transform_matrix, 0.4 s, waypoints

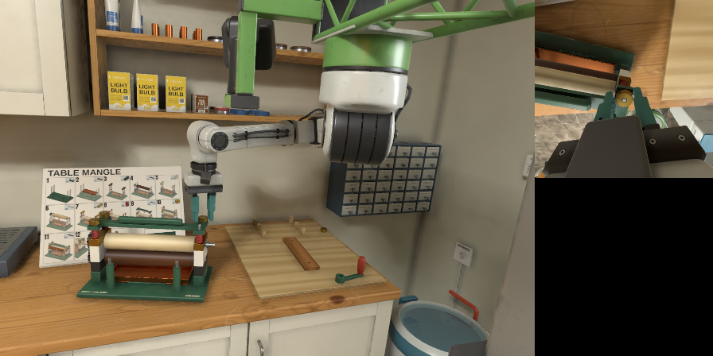R 683 244 1092, 1 0 -100, 18 -98 0, 32. Base. Camera -210 300 1423, 94 -25 -23, -24 -97 6
matrix: 0.983 0.181 0.006 0.683 0.181 -0.983 0.002 0.244 0.006 0.000 -1.000 1.092; gripper: 0.032
base: 0.000 0.000 0.000

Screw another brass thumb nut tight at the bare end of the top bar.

matrix: 0.681 0.732 0.005 0.683 0.732 -0.681 0.000 0.244 0.004 0.004 -1.000 1.092; gripper: 0.017
